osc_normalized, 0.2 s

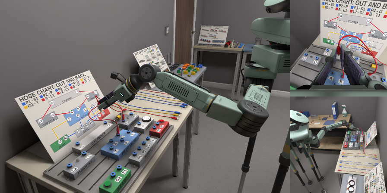R 920 117 210, 80 -16 -58, -19 -98 2, 11. Base. Camera 743 890 579, 0 -92 -40, -100 1 -3

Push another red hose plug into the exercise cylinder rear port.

[0.210, 0.168, -0.209, -0.007, -0.124, 0.044, 1.00, 0.000, 0.000, 0.000]
